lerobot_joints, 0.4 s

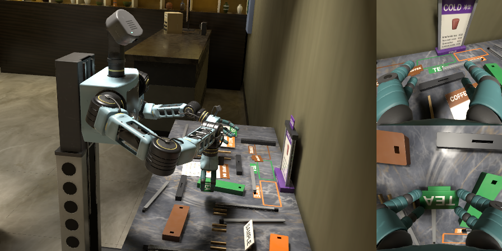R joints 72 37 -84 107 75 -89 -23, 429 -103 72, 0 0 -100, -4 100 0, 57, tips 19 -36 119, 19 37 119, -19 36 119, -19 -37 119. L joints -20 43 8 129 -141 38 -84, 512 279 141, 87 -27 -40, -29 -96 0, 92, tips 19 54 131, 19 -54 131, -19 -53 132, -19 54 131. Torso joints 634. Base. Camera 455 -1424 782, -8 94 -34, 99 10 5
{"right_j1.pos": 72.3, "right_j2.pos": 37.2, "right_j3.pos": -84.2, "right_j4.pos": 107.4, "right_j5.pos": 74.9, "right_j6.pos": -89.3, "right_j7.pos": -22.5, "right_grip.pos": 51, "right_thumb_x.pos": 18.6, "right_thumb_y.pos": -36.4, "right_thumb_z.pos": 119.3, "right_index_x.pos": 18.6, "right_index_y.pos": 36.6, "right_index_z.pos": 119.5, "right_middle_x.pos": -18.6, "right_middle_y.pos": 36.5, "right_middle_z.pos": 119.4, "right_ring_x.pos": -18.6, "right_ring_y.pos": -36.5, "right_ring_z.pos": 119.3, "left_j1.pos": -19.6, "left_j2.pos": 43.2, "left_j3.pos": 8.0, "left_j4.pos": 128.7, "left_j5.pos": -141.0, "left_j6.pos": 37.9, "left_j7.pos": -83.6, "left_grip.pos": 82, "left_thumb_x.pos": 18.6, "left_thumb_y.pos": 54.1, "left_thumb_z.pos": 131.1, "left_index_x.pos": 18.6, "left_index_y.pos": -54.2, "left_index_z.pos": 131.3, "left_middle_x.pos": -18.6, "left_middle_y.pos": -53.3, "left_middle_z.pos": 131.6, "left_ring_x.pos": -18.6, "left_ring_y.pos": 54.3, "left_ring_z.pos": 130.9, "t1.pos": 634.4, "forward.pos": 0.0, "left.pos": 0.0, "turn_left.pos": 0.0}

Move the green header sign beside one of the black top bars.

{"right_j1.pos": 68.5, "right_j2.pos": 34.4, "right_j3.pos": -87.2, "right_j4.pos": 110.1, "right_j5.pos": 70.0, "right_j6.pos": -87.4, "right_j7.pos": -14.8, "right_grip.pos": 38, "right_thumb_x.pos": 18.6, "right_thumb_y.pos": -29.7, "right_thumb_z.pos": 118.0, "right_index_x.pos": 18.6, "right_index_y.pos": 24.9, "right_index_z.pos": 117.3, "right_middle_x.pos": -18.6, "right_middle_y.pos": 23.4, "right_middle_z.pos": 117.1, "right_ring_x.pos": -18.6, "right_ring_y.pos": -24.9, "right_ring_z.pos": 117.1, "left_j1.pos": -19.6, "left_j2.pos": 43.1, "left_j3.pos": 8.0, "left_j4.pos": 128.7, "left_j5.pos": -141.0, "left_j6.pos": 37.9, "left_j7.pos": -83.6, "left_grip.pos": 82, "left_thumb_x.pos": 18.6, "left_thumb_y.pos": 53.6, "left_thumb_z.pos": 131.0, "left_index_x.pos": 18.6, "left_index_y.pos": -54.1, "left_index_z.pos": 131.3, "left_middle_x.pos": -18.6, "left_middle_y.pos": -53.7, "left_middle_z.pos": 131.6, "left_ring_x.pos": -18.6, "left_ring_y.pos": 54.6, "left_ring_z.pos": 130.8, "t1.pos": 634.4, "forward.pos": 0.1, "left.pos": 0.0, "turn_left.pos": 0.0}
